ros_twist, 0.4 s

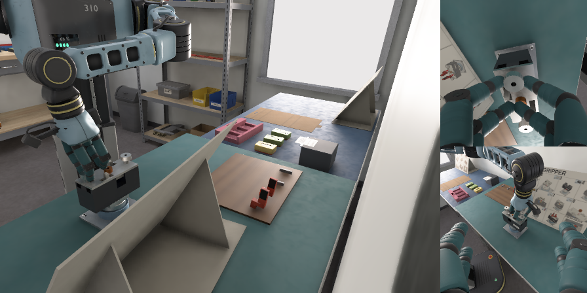R 325 -302 351, 30 83 -48, 93 -37 -6, 112, tips 19 -66 131, 19 66 131, -19 66 131, -19 -66 131. L 436 -71 142, -2 20 -98, -98 -21 -2, 20, tips 19 18 131, 19 -18 131, -19 -6 127, -19 8 127. Base. Camera 1032 -160 460, -74 52 -42, 56 83 4

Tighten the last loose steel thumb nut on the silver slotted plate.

right_twist: {linear: {x: 0.000, y: 0.000, z: 0.000}, angular: {x: 0.00, y: 0.00, z: 0.00}}
right_gripper: {position: 0.112}
right_thumb: {thumb_x: 0.000, thumb_y: 0.000, thumb_z: 0.000}
right_index: {index_x: 0.000, index_y: 0.000, index_z: 0.000}
right_middle: {middle_x: 0.000, middle_y: 0.000, middle_z: 0.000}
right_ring: {ring_x: 0.000, ring_y: 0.000, ring_z: 0.000}
left_twist: {linear: {x: 0.032, y: -0.014, z: 0.001}, angular: {x: 0.00, y: 0.00, z: -2.05}}
left_gripper: {position: 0.005}
left_thumb: {thumb_x: 0.000, thumb_y: 0.000, thumb_z: 0.000}
left_index: {index_x: 0.000, index_y: 0.000, index_z: 0.000}
left_middle: {middle_x: 0.000, middle_y: 0.000, middle_z: 0.000}
left_ring: {ring_x: 0.000, ring_y: 0.000, ring_z: 0.000}
cmd_vel: {linear: {x: 0.000, y: 0.000}, angular: {z: 0.000}}
